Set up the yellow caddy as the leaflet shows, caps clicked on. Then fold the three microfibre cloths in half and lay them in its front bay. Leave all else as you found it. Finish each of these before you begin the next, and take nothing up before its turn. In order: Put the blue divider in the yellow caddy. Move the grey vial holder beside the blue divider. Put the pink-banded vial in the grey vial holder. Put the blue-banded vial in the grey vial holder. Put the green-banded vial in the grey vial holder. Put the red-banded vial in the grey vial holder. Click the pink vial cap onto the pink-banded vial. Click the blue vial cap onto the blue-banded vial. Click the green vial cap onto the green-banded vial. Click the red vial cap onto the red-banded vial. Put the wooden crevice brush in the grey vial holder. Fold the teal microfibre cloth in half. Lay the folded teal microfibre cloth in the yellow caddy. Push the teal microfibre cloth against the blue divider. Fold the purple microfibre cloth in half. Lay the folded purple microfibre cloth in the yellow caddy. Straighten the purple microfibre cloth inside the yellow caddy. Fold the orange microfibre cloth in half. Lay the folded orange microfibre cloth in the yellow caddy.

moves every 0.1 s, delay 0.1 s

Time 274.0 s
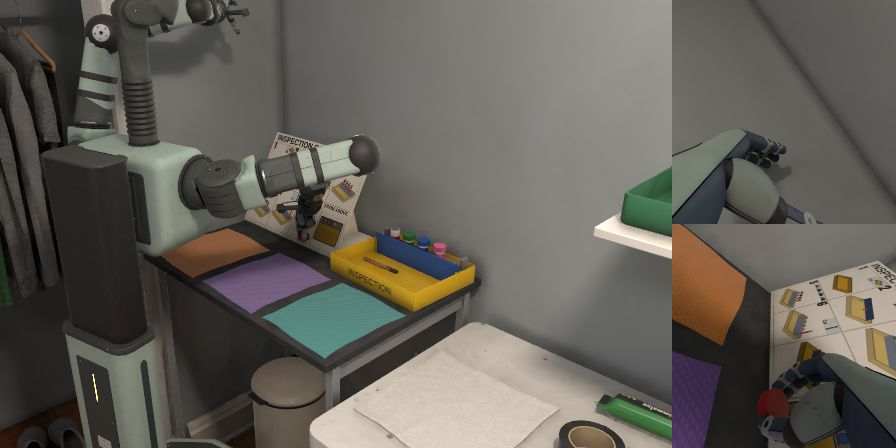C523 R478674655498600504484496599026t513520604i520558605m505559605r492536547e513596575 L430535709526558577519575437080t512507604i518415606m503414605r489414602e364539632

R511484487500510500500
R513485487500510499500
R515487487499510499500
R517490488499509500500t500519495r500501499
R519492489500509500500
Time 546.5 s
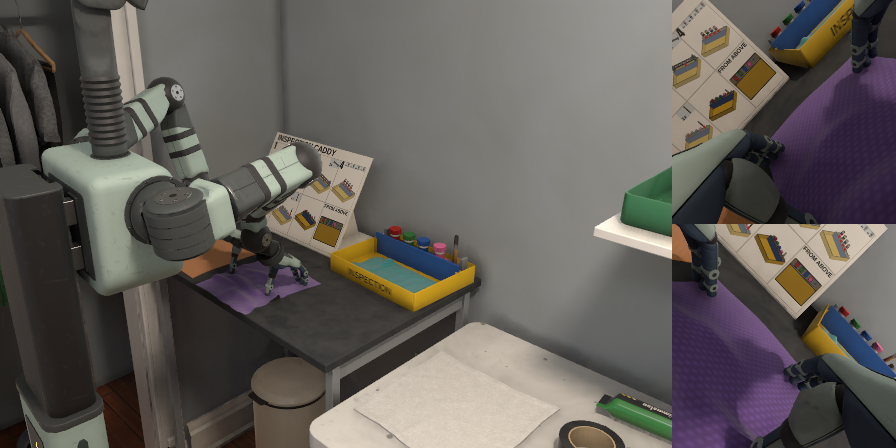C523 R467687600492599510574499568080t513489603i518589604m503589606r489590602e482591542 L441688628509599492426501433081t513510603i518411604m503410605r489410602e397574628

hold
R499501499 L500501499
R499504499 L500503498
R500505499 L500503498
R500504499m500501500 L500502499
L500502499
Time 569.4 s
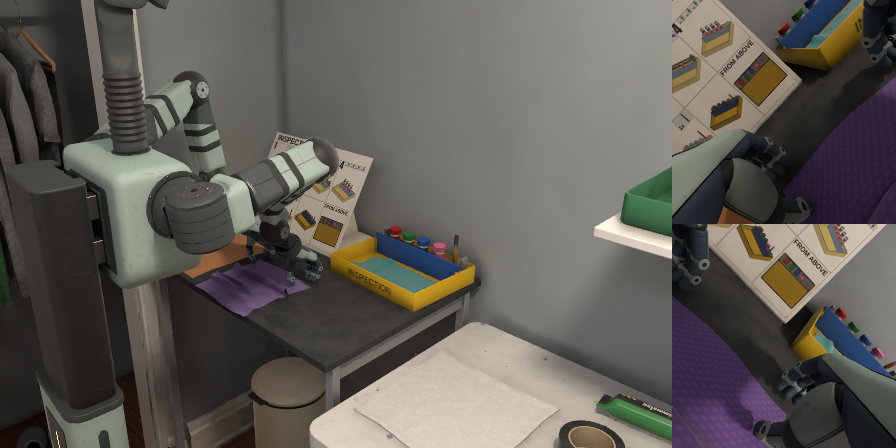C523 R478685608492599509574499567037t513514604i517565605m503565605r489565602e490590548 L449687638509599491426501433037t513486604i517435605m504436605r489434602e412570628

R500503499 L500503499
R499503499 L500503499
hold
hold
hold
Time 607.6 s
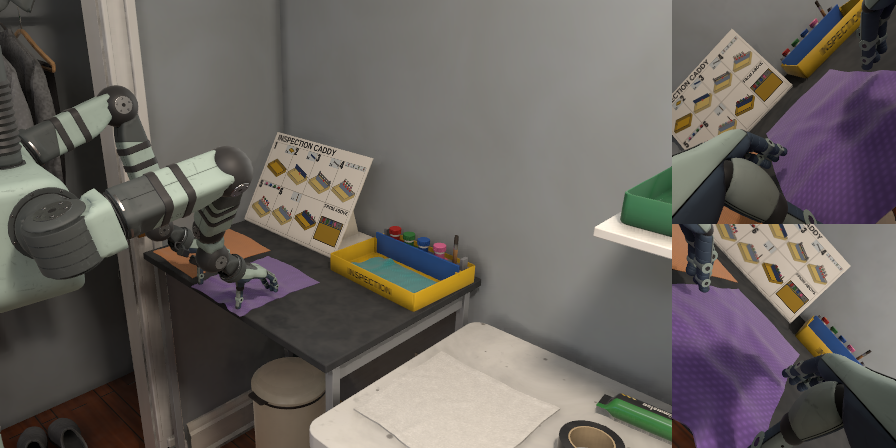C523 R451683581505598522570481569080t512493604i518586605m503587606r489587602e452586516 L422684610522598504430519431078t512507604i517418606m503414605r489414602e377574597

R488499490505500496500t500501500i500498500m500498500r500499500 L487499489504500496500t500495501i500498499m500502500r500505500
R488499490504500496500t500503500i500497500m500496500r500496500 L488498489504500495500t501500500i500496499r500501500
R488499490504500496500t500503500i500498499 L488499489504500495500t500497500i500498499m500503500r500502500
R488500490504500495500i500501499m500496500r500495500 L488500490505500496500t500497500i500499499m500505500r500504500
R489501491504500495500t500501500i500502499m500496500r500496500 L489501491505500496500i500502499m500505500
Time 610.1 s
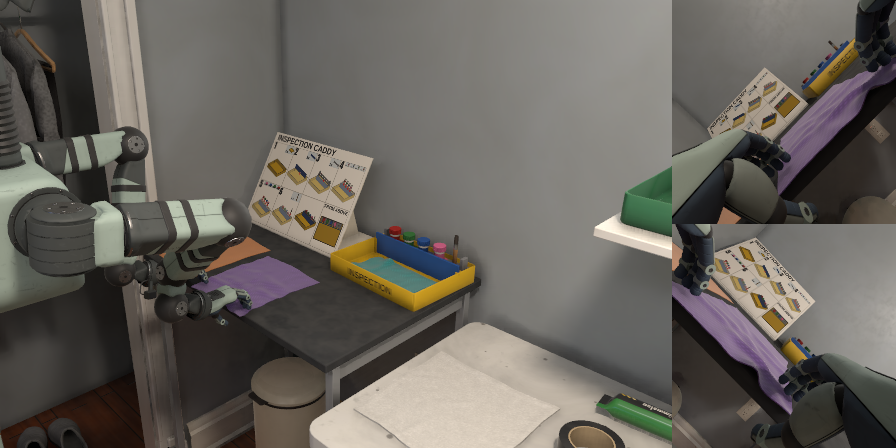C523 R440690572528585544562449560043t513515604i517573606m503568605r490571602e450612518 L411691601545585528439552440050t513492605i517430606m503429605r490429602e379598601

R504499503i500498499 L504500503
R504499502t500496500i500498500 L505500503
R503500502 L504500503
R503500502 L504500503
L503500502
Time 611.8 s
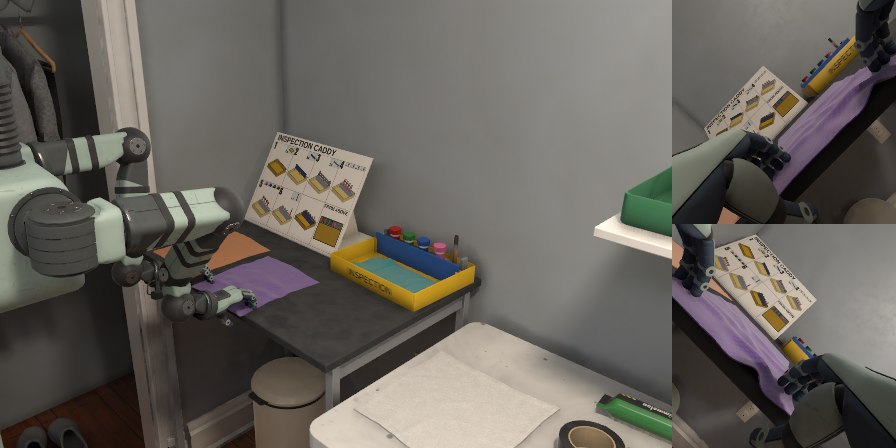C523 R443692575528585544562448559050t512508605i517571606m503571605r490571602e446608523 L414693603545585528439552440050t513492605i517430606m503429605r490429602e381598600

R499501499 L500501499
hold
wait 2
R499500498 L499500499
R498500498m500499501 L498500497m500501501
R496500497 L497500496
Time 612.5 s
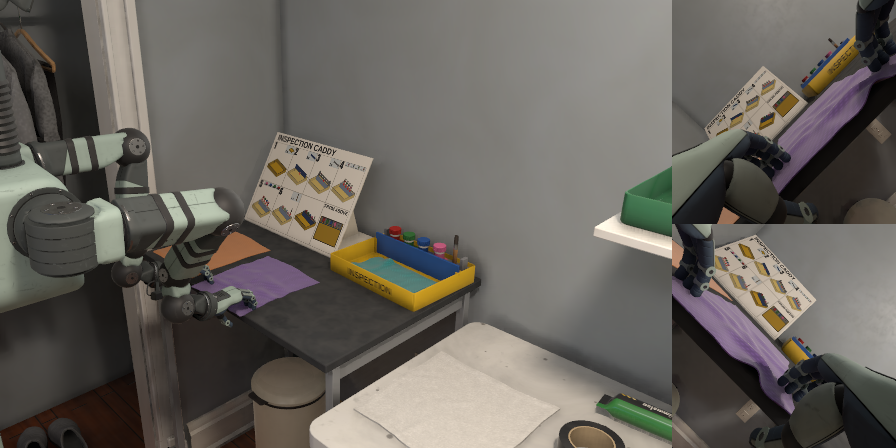C523 R443692575528585545562448559051t512508605i517571606m504572605r490571602e446608523 L414693603545585528439552440050t513492605i517430606m503428605r490429602e381598600

R496500496 L496500496m500503500
R496500496 L495500496
R495500496m500496500 L495500496
R495500496 L496500496m500505500
R496500497m500495499 L496500496m500506499
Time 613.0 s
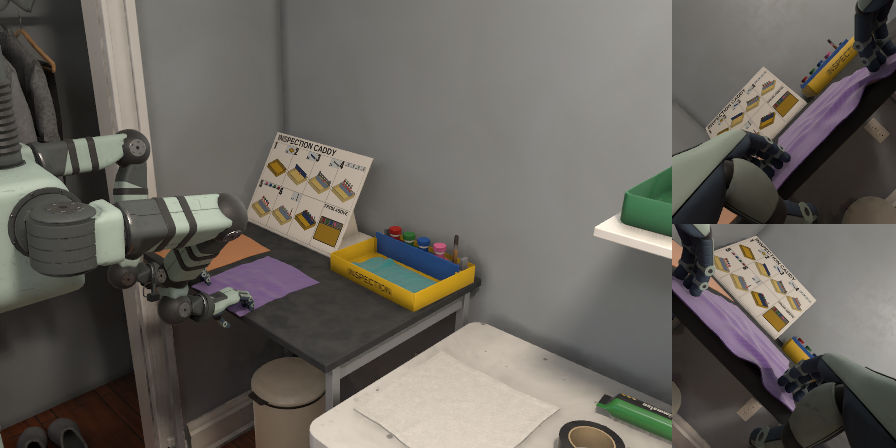C523 R441692573528585545562448559052t512508605i517571606m503574606r490571602e448610521 L412693602545585528439552441051t513492605i517429606m503427606r490429602e380599600

R496500497m500494499 L496500496
Rm500493499 Lm500507499
Rm500493499
Rm500492499
Lm500507499
Rm500492499
Lm500508499
Rm500491498
R499499499 L499499499
R499498499m500491498 L499498499
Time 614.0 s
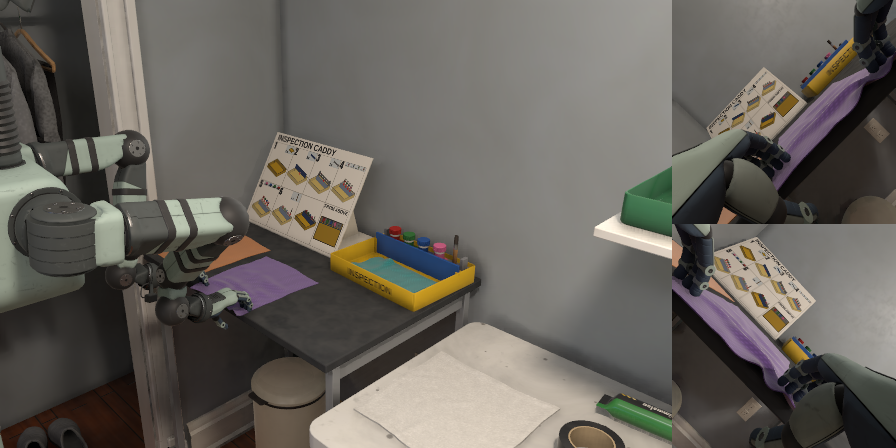C523 R440692573528585545562448559051t512508605i517571606m503572605r490571602e448612520 L411693601545585528439552441050t513492605i517429606m503428605r490429602e380600601

R500497499 L500498500m500507499
R500497500m500497500 L502497500m500503500
R502497501i500499500m500501501 L503497501m500499500
R503498503m500503502 L504498502499500500500
R503499503i500501500m500501501r500498500 L504499503r500501500
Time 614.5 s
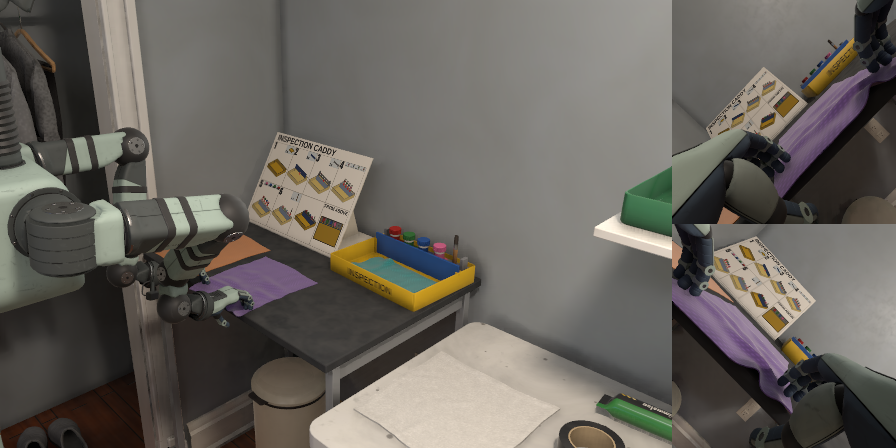C523 R441691573528585544562449560048t512508605i517571606m503567605r490571602e449610520 L412692601545585527439552440049t513492605i517429606m503432605r490429602e380598601

R504499503t500501500i501500500m500502500r500499500 L504499503
R504498503i500499500 L504498503
R504498502 L505498503t500498500
R504499502 L504499503t500493500i500503500m500502500
R503499502t500501500m500499500r500498500 L504499502t500499499i500501499m500499500
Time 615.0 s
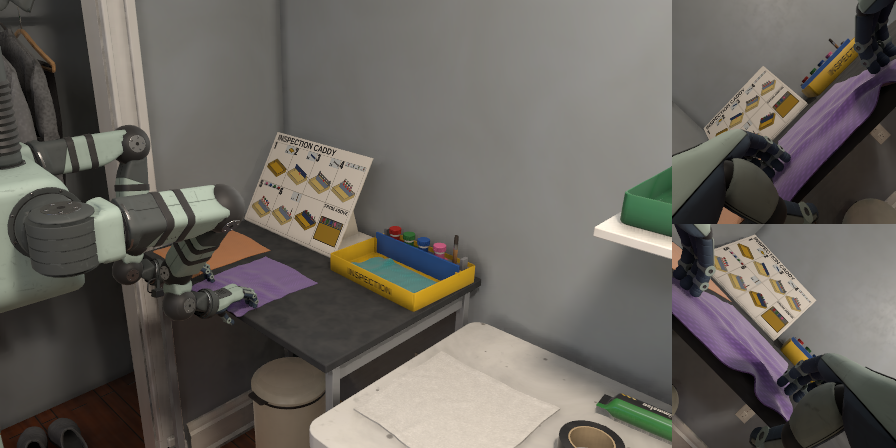C523 R444691575528585544562449560048t512508605i517570606m503570605r490570602e446606523 L415692604545585527439551440048t513491605i517429606m503431605r490429602e381597600

R502499502500499500500t501506500i500497500m500498500r500495500 L504499502m500499500
R503498502t500502500i500498500r500498500 L504498502t500501500i500501500m500501500r500502500
R501496501t500503500r500497500 L502497501t500497500m500501500r500503500
R499495499t500509499i500494500m500496500 L500495499499500500500t500492500i500504500m500502500r500507500
R498494497t500502500i500497500m500497500 L498494498t500497500m500502500r500502500
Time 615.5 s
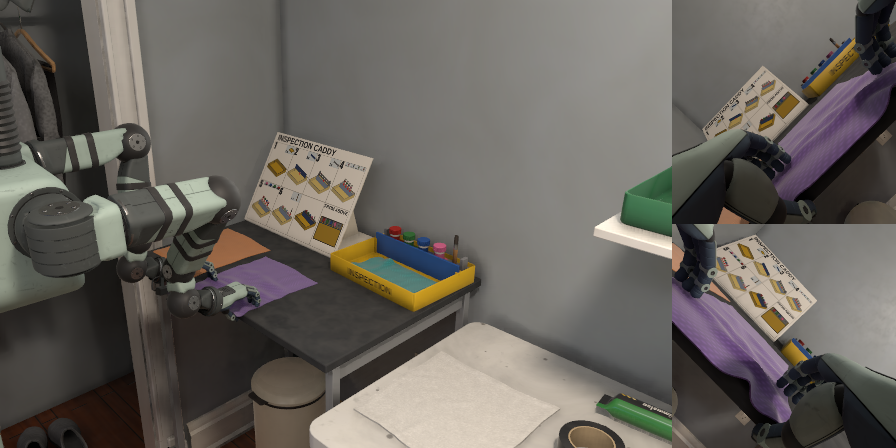C523 R445690577527585545561449560043t513512605i517568606m503568605r490566602e444603525 L417691605545585527439551440044t513488604i517432605m503431605r490432602e382595599

R498494497t500506499i500496499m500497500r500496500 L498494498t500493500i500505500m500503500r500504500
R498494498t501512498i500492499m500495500r500493500 L498494498t500494499i500504500m500503500r500504500
R498494498t501514497i500491498m500495499 L498494498t500492499i500504500m500503500r500505500
R498494498t500497500i501500500m500499500r500501500 L499494498i500503500m500503500r500505500
R498494499i500502501m500498500r500501500 L499494498i500503500m500503500r500504500
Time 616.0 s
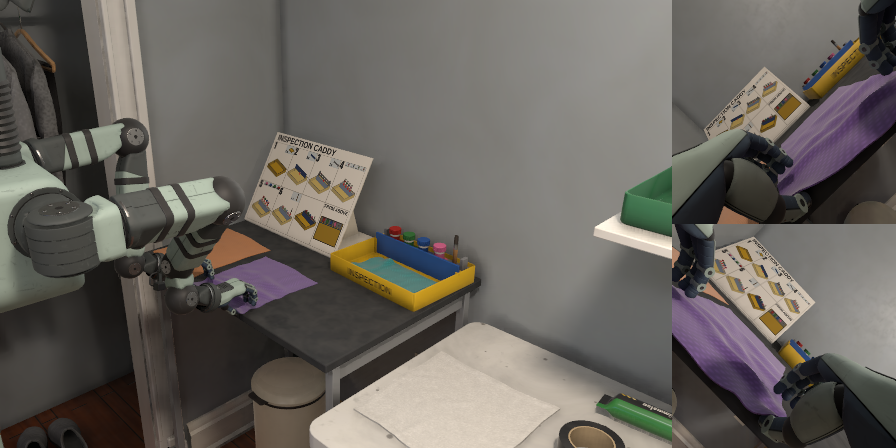C523 R444687576527585544561449560022t513524603i517557604m503561605r490559602e447602523 L416688604545585526439551440031t513480604i517438605m503435605r490438602e381592600

R499494499t499494501i500503501m500501500r500499500 L499494499t500496500i500503500m500503500r500503500
R500496499t500502501i500497500m500497500r500496500 L500495500t500496499i500504499m500503499r500503500
R502498500t500503500i500498500m500499500r500495500 L502498500t500494499i500504499m500504499r500503500
R502500501t501512498i500493499m500496500r500496500 L503500501t500502501i500502500m500502500r500502500
R501500501t500501500i500498500m500498500r500498500 L502500501t500503502i500501501m500503501
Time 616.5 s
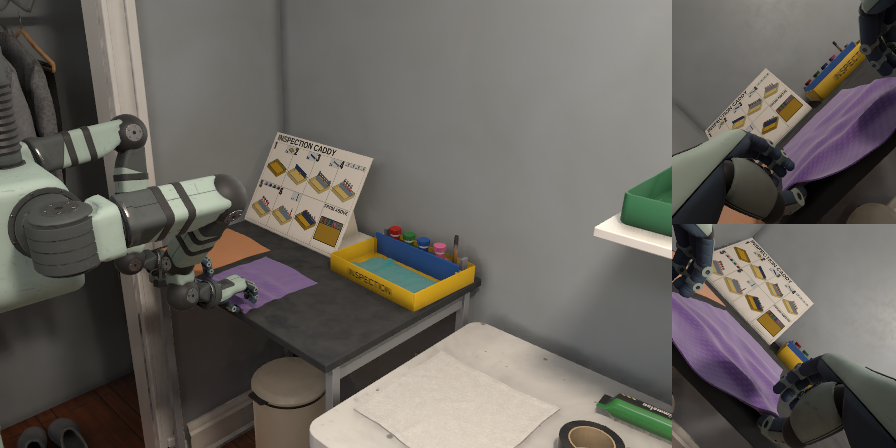C523 R445685576528585545561449560025t513521604i518558605m503560605r490557602e448601522 L416686604545585526439551440019t513473603i517443604m503440604r490444602e380590600

Rt500499500m500500501r500499500 L501500501m500503501
R500499500t500509497i500494498m500497499r500496500 Lt500496499i500502500m500501500r500502500
Rt500499500i500500501m500499500r500501500 Lt501485496i500508498m500504499r500504500
Rt500502500i500499500m500498500r500499500 Lt500501500i501500500m500501500r500499500
Rt501508498i500495499m500496499r500497500 Lr500498500
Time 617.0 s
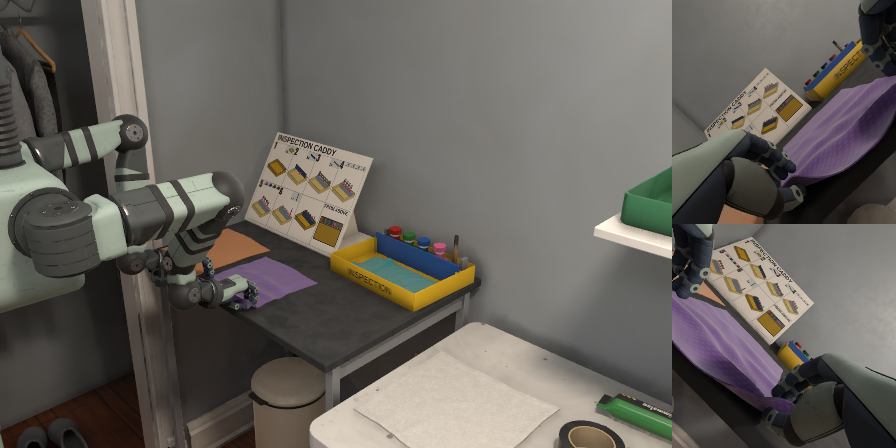C523 R446685577528585545561449560015t513527603i518553605m503557605r490555602e447600523 L417687605545585526439551440011t513469603i517448604m503444605r490446602e380590600

Rt500498501i500499500m501500500r500500499 Li500496501
Rt499495502i500503501m500500501r500502500
Rm500501501 Lt500501500
hold
Rt500499500
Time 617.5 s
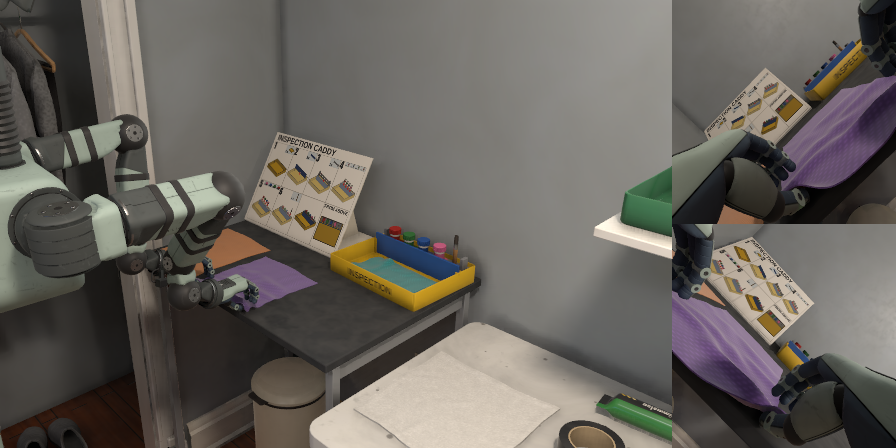C523 R446685577528585545561449560019t512523605i518555605m503556606r490556602e447600523 L417687605545585526439551440020t513477604i517444605m503444605r490444602e380590600

hold
Rt500501500m500499500 Lt500498500i500501500r500502500
Lt500494499i500503500m500501500r500506500
R498499498t500501500i500499500r500497500 L499499498t500498500m500503500r500502500
Rt501506498i500496499m500498499r500494500 Lt500498500m500501500r500503500
R498499498t500502500i500498500m500499500r500499500 L499498498t500501501
Ri500498500m500498500r500498500 L499498498t500498500i500502500m500503500
R498498498t500502500i500499500m500499500r500497500 L498498498t500497499m500502499r500504500
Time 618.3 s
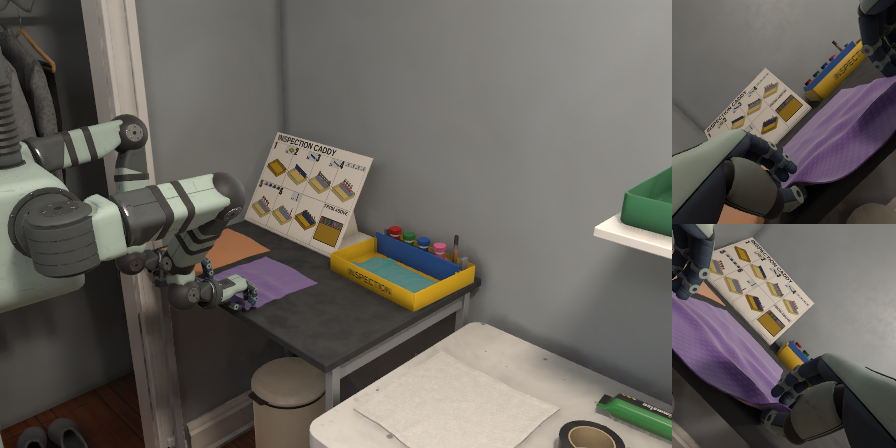C523 R445685577528585545561449560013t513527604i518553605m503554605r490552602e447601523 L417686605545585526439551440015t513474604i517447605m503446605r490448602e380590600

R498498498t499500500m500499500r500498500 Lt500499500i500501500m500501500r500501500
R498499498t500503500i500496500m500496500r500496500 Lt500497500i500503500m500503500r500504500
R498499498t500504500i500495500m500495500r500494500 L499499498i500505500m500504501r500505500
Ri500495500m500495500 Lt500496500i500505500r500505500
R498499498t500504500i500495500m500495500r500494500 Lt500496500i500506500m500505500r500506500
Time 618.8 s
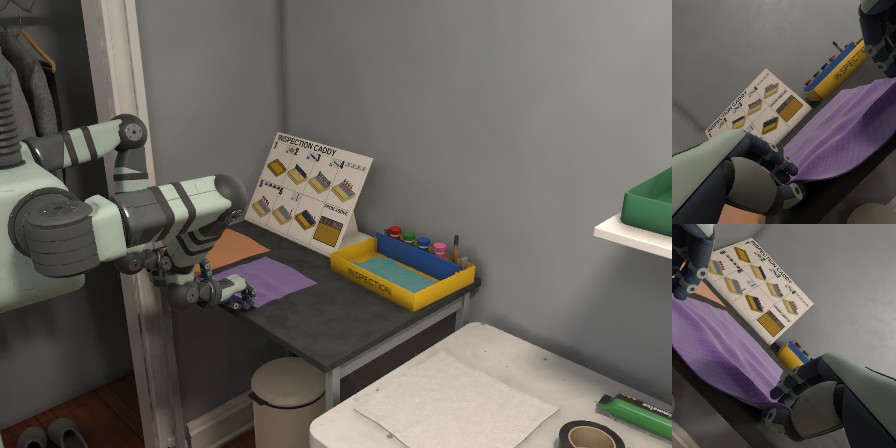C523 R445685576528585545561449560008t513529604i518549605m503550605r490548603e448601522 L416686604545585526439551440008t513471604i517451605m503450605r490453602e380590600

Rt500504500i500495500m500495500r500494500 L499499499t500496500i500506500m500506500r500506500
Rt500504500i500495500m500495500r500494500 Lt500496500i500506499r500506500
Rt500505500i500494499m500495500 Lt500495500i500506498m500506500
Rt500506500i500493498m500494500 Lt500494500i500506498m500506499
Rt500508499m500494499 Lt500496499i500503499m500502499
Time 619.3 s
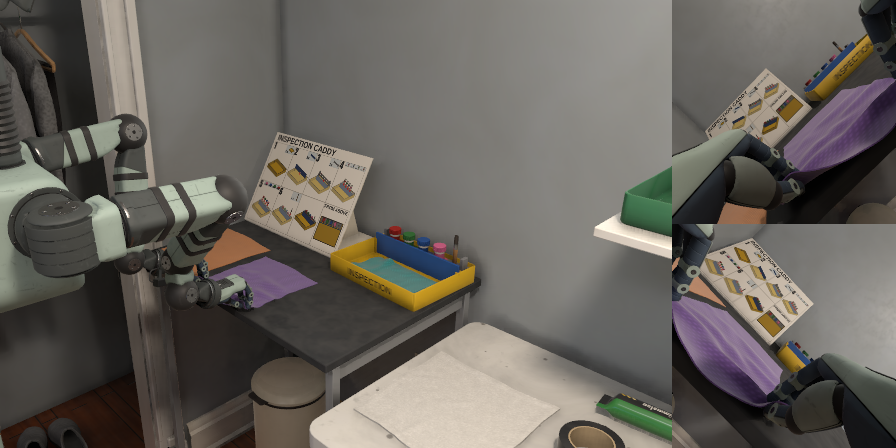C523 R445685576528585545561449560000t513532605i518544606m503543606r489539603e448601522 L416686604545585526439551440000t513468605i518456606m503456606r489461603e380590600

Rt501509497m500497498 Lt501491497i499506498m500503498
Rt501514495i499492497m500495497 Lt501486495i499509497m500505498
Rt502517494i498490496 Lt501485495i499510497m501505498
Lm501505498
hold
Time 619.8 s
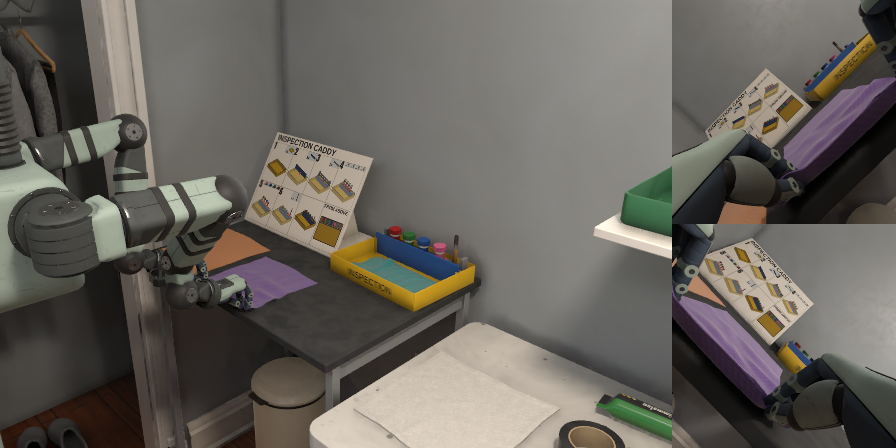C523 R445685576528585545561449560000t511533605i518540605m502542606r490538603e448601522 L416686604545585526439551440000t512467605i518458606m503458606r490462603e380590600

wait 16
R500496499 L500496499
R501493500 L501493500
R502490501 L503490501
R504487502499501500500 L504487502
R505484503 L504484503500501501500
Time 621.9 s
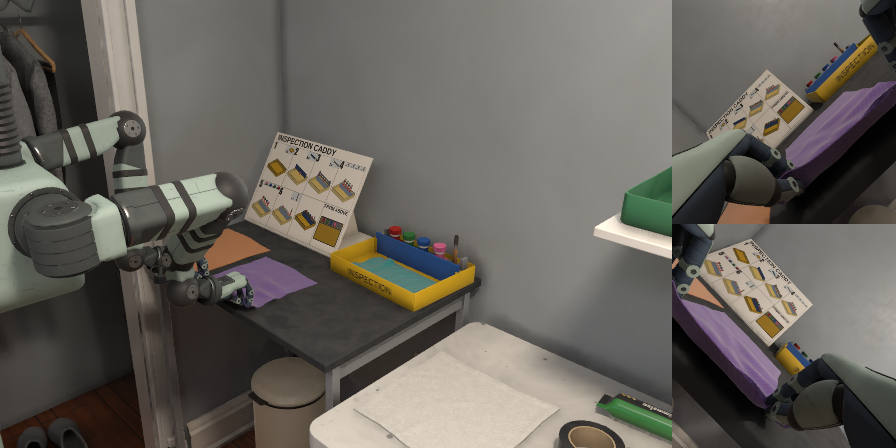C523 R445683577527585545561449560000t511533605i517541605m502542606r490538603e449599521 L417684605545585526439551440000t512467605i519457606m504458606r490462603e379588601

R505482503 L504482504
R505481503 L505481504
R506482502500501500500 L505481504
R506481503 L505481504
R506482503499501501500 L506482504501500501500
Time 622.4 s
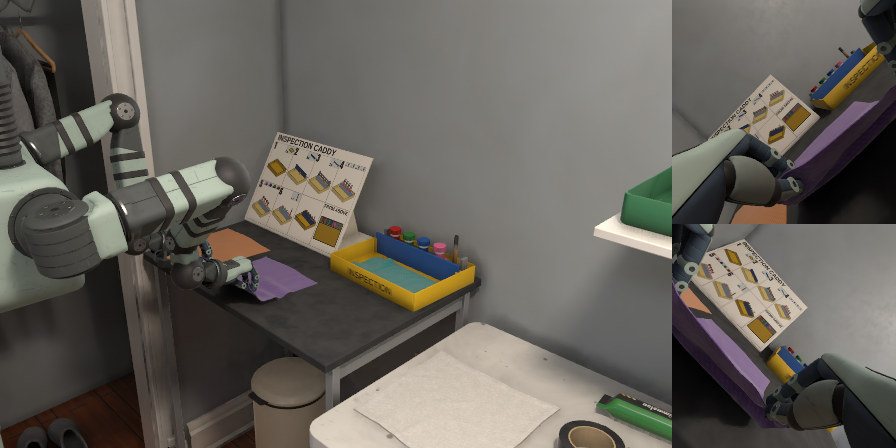C523 R449674579528586544562449560000t511533605i517541605m502542606r490538603e450591519 L420674607545586525438550440000t512467605i519457606m504458606r490462603e377577600

R506482502m502494497 L507482503
R506482502 L507482502499501501500
R507482502499500501500 L507482502
R508482501 L508481502
R508482501499501501500 L508481502499500501500
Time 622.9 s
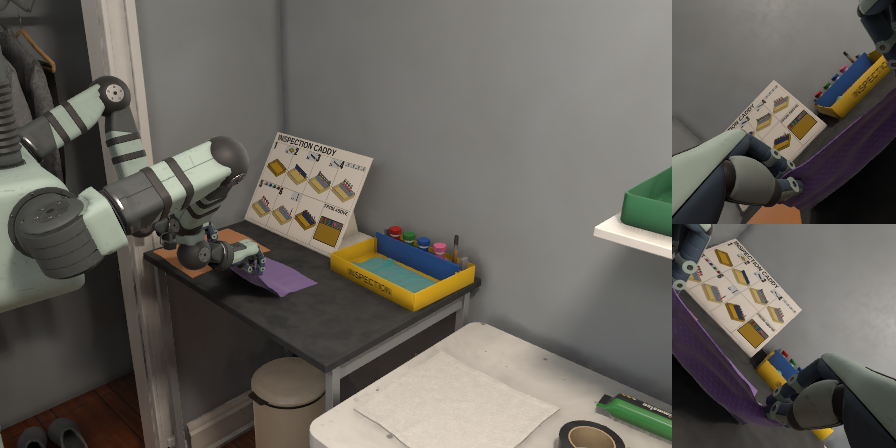C523 R453664581527587542563451560000t511533605i517541605m504542606r490538603e450581516 L424665609544587525436549441000t512467605i519457606m504458606r490462603e373568598

R508482502 L508482502
R508482503499501501500 L508482502499500501500
R508482502 L508482502
R508482501499500501500 L508482502499500501500
R508483501499500501500 L508482502
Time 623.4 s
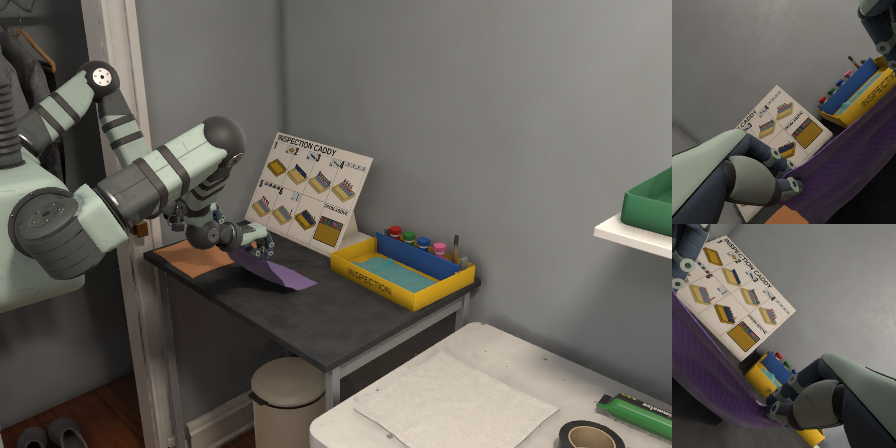C523 R457655583526588540565453560000t511533605i517541605m504542606r490538603e450571512 L428655611542588523435547440000t512467605i519457606m504458606r490462603e368559596

R508482502499501501500 L508482502500501501500
R508482502 L508482503499501501500
R507482502499500501500 L507482503499500501500
R508482502499500501500 L507482502499500501500
R508482500499501501500 L508482500
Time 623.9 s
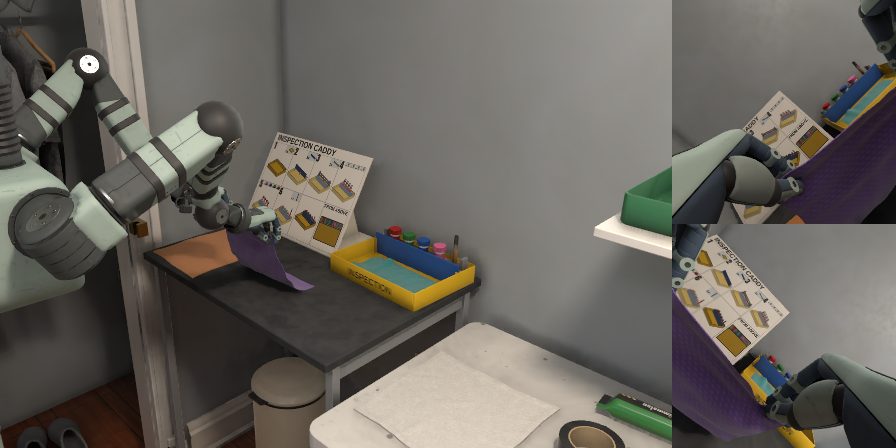C523 R462645584524589539566456561000t511533605i517541605m504542606r490538603e450564506 L433646613541589521434545439000t512467605i519457606m504458606r490462603e364552593

R507483498499501501500 L508481499499500501500
R508482498499500501500 L508481498499500502500
R508482498499500501500 L507481498499501501500
R508482498499501501500 L507481499499501501500
R507481499499501501500 L507482499
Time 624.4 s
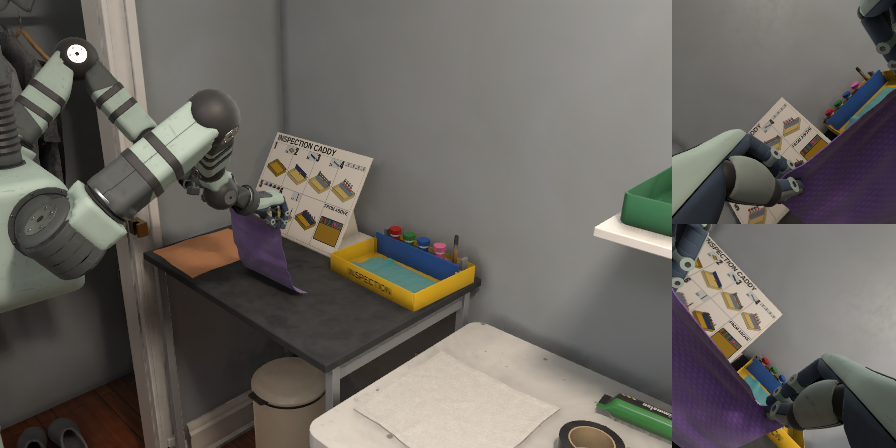C523 R466636584522590537567458561000t511533605i517541605m504542606r490538603e450558500 L438637613539590519433542439000t512467605i519457606m504458606r490462603e361547590

R507482499499500501500 L508482499499500501500
R508482498499500501500 L508482499499500501500
R508482498499501501500 L508482498499501501500
R507482498499501501500 L507482498499501501500
R507483497499501501500 L507482498499500501500
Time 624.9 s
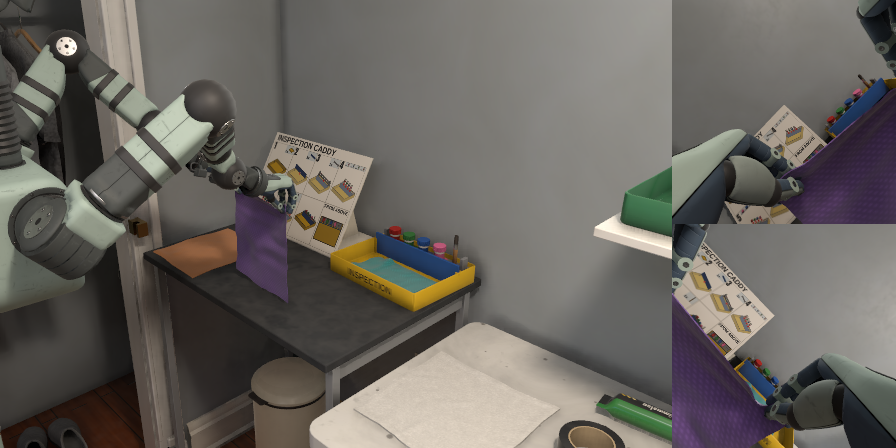C523 R471626584521591535569461561000t511533605i517541605m504542606r490538603e449553495 L443627613537591517431539439000t512467605i519457606m504458606r490462603e358543586

R508483496499500501500 L507482497499500501500
R508484493499500501500 L509483494499501501500
R509485491499501501500 L509485491
R509486490499501501500 L509486490499500501500
R509486490499501501500 L509486491499500501500
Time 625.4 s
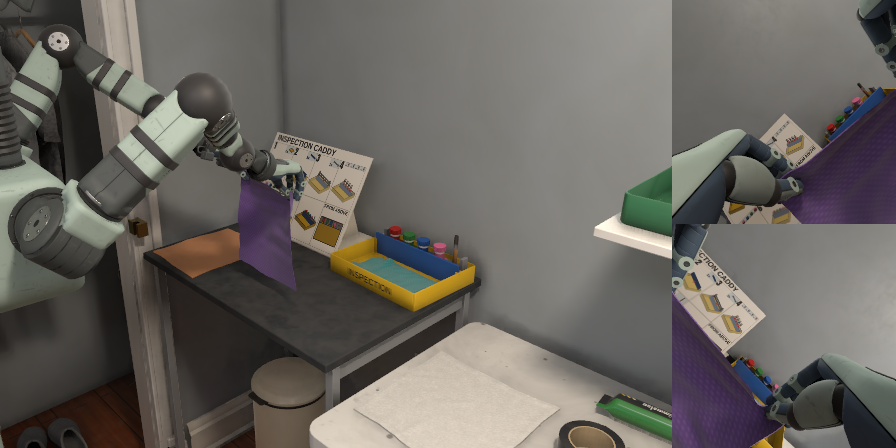C523 R475618581519593533570464562000t511533605i517541605m504542606r490538603e449550489 L448618610535592515430537439000t512467605i519457606m504458606r490462603e357540583

R508487490499501501500 L508487492499501501500
R507489492 L507489493
R505492494 L505492494
R503494496 L503494496
R501496497 L501496498
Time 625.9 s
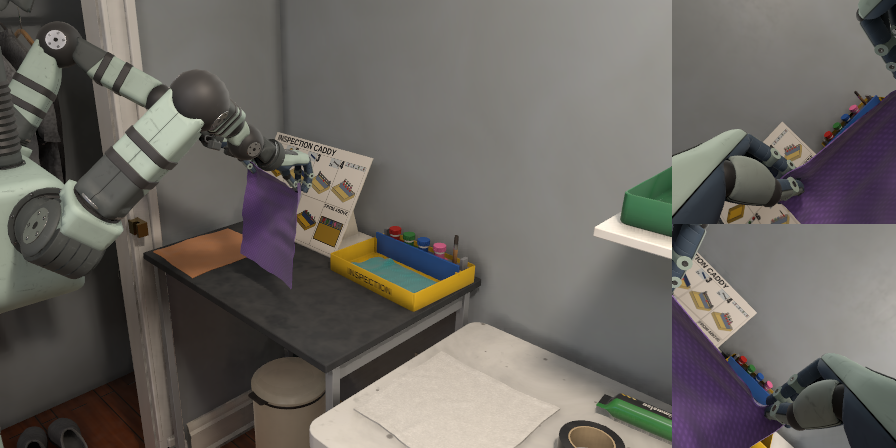C523 R480612577518593532571465561000t511533605i517541605m504542606r490538603e449548483 L452613606534593513429535439000t512467605i519457606m504458606r490462603e359539579

R499498499
L498499500
hold
hold
hold
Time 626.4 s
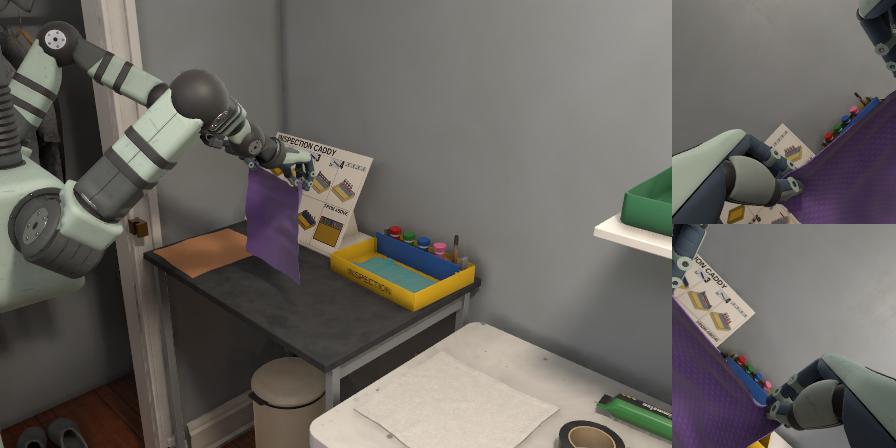C523 R480611577518593532571465561000t511533605i517541605m504542606r490538603e449548482 L453612606534593513429535439000t512467605i519457606m504458606r490462603e359538578

L498499500
L497500500
hold
L498499500
hold
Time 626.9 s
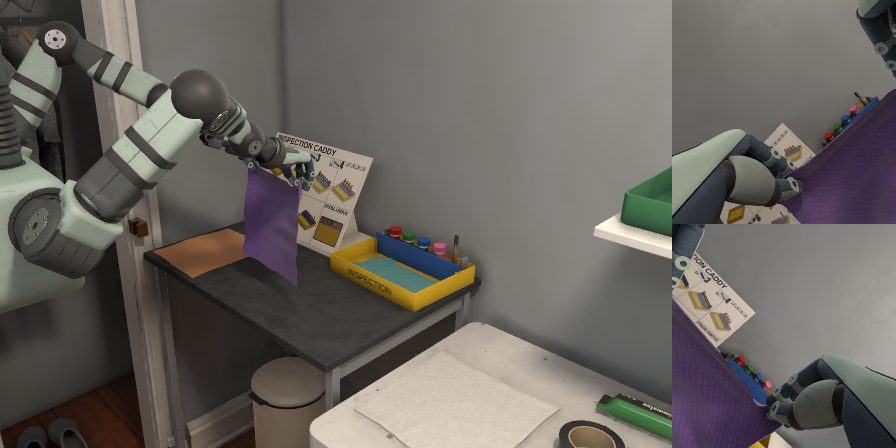C523 R480611577518593532571465561000t511533605i517541605m504542606r490538603e449548482 L453612606534593513429535439000t512467605i519457606m504458606r490462603e359538578

hold
hold
hold
hold
hold
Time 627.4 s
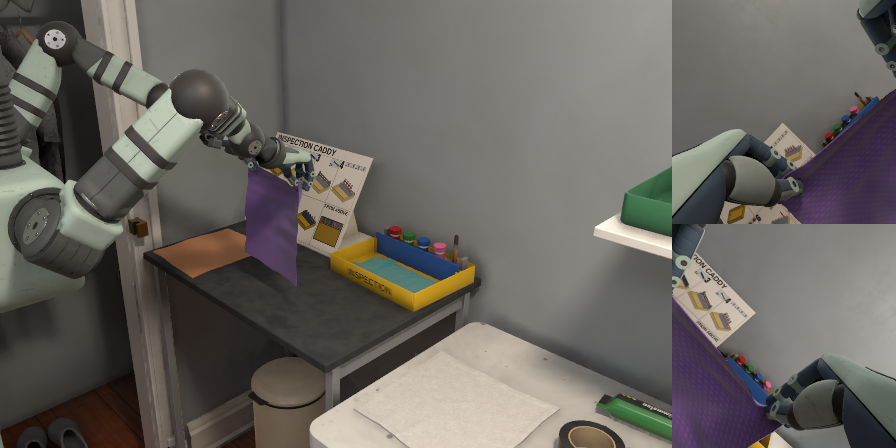C523 R480611577518593532571465561000t511533605i517541605m504542606r490538603e449548482 L453612606534593513429535439000t512467605i519457606m504458606r490462603e359538578

hold
hold
hold
hold
hold
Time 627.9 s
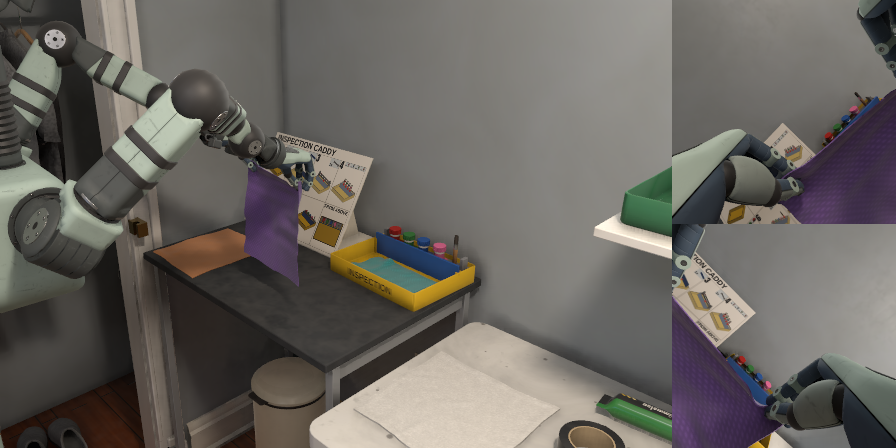C523 R480611577518593532571465561000t511533605i517541605m504542606r490538603e449548482 L453612606534593513429535439000t512467605i519457606m504458606r490462603e359538578

hold
B502499500
B509497500
B519494500
R503502500499500501500 L502501501500500501500 B528491500
R504503501 L504502502 B536488501
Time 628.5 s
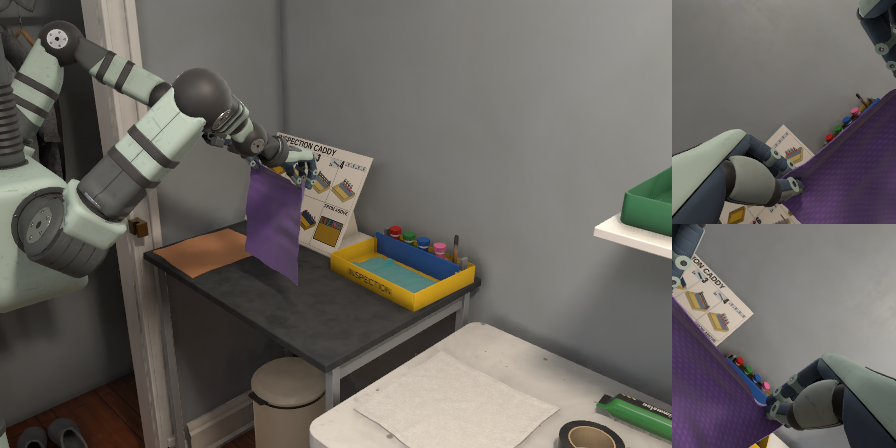C523 R483610578519593532571465561000t511533605i517541605m504542606r490538603e453548484 L455611607535593514429535439000t512467605i519457606m504458606r490462603e363538580

B542486501
B546485500
B548485500
B548485500
B545485500
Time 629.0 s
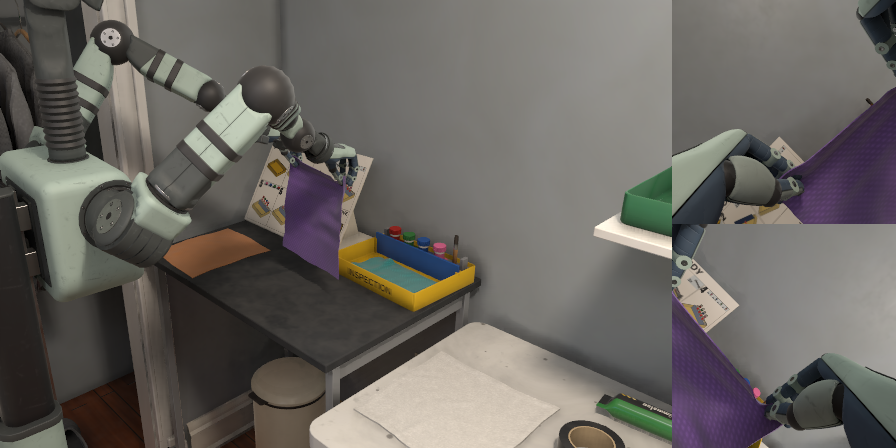C523 R507611588517593531571466562000t511533605i517541605m504542606r490538603e475548493 L479612617533593514429534439000t512467605i519457606m504458606r490462603e385538589

B540487501
B534489501
B526492500
B517494500
L495498499 B508497500
